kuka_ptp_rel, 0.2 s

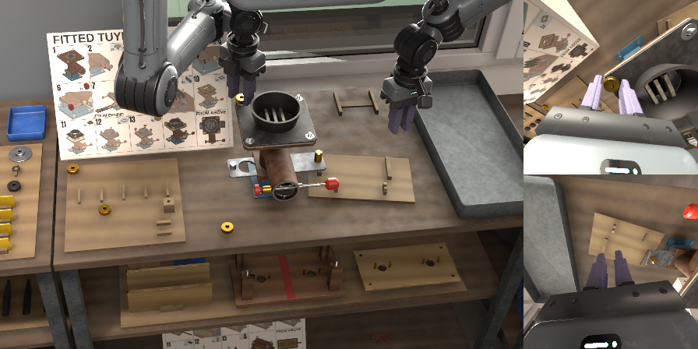R joints 17 68 -94 125 -24 -54 97, 98 -271 998, 0 0 -100, -24 97 0, 18. L joints -14 7 -28 106 -58 -91 -141, 236 60 1006, 0 0 -100, -74 -68 0, 33. Torso joints 735. Base. Camera -1114 289 2075, 71 -15 -69, -17 -98 4

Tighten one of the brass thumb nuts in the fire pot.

L: PTP_REL {A1 -0.76, A2 1.24, A3 -1.62, A4 1.02, A5 9.32, A6 0.28, A7 14.30}
